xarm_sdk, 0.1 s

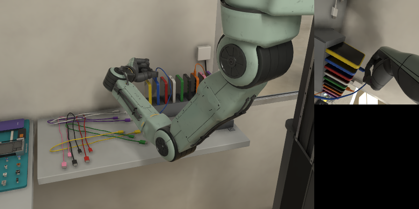R 259 -679 1039, -89 -43 -17, 44 -90 -3, 0, tips 21 51 127, 25 63 130, 8 54 79, -13 50 71. Camera 285 672 1612, -2 -88 -47, -100 2 -1
arm.set_servo_cartesian([258.9, -679.4, 1038.7, -171.0, 79.9, 35.1])
arm.set_gripper_position(0)
arm.move_thumb(21.1, 50.7, 127.2)
arm.move_index(25.3, 62.5, 129.8)
arm.move_middle(8.4, 53.5, 78.8)
arm.move_ring(-13.4, 50.1, 70.9)

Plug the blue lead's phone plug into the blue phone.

arm.set_servo_cartesian([258.9, -679.4, 1040.3, -171.3, 79.9, 34.9])
arm.set_gripper_position(17)
arm.move_thumb(22.1, 39.7, 129.2)
arm.move_index(24.3, 72.5, 130.8)
arm.move_middle(8.4, 52.5, 88.7)
arm.move_ring(-13.4, 49.1, 77.9)
